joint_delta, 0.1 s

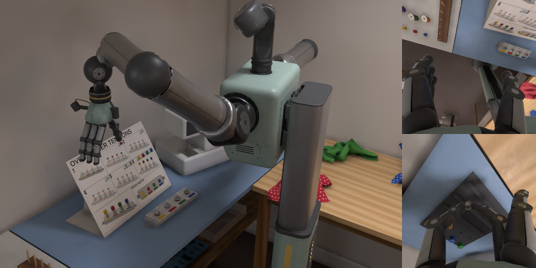R joints 61 102 -105 58 -53 27 -76, 129 -829 99, 1 0 -100, -64 77 -1, 8, tips 0 -15 145, 23 90 139, 0 11 147, -23 89 139. L joints 162 53 -141 121 -83 38 -128, 410 338 428, 0 0 -100, 0 -100 0, 126, tips 0 76 145, 23 -74 147, 0 -74 147, -23 -74 147. Torso joints 807. Base. Camera -318 1332 1047, 35 -83 -43, -92 -40 2

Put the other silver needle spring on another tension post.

R508547537595477445524492t500503499i500505496m500494498r500501500 L503503499502498500499500 B500500500
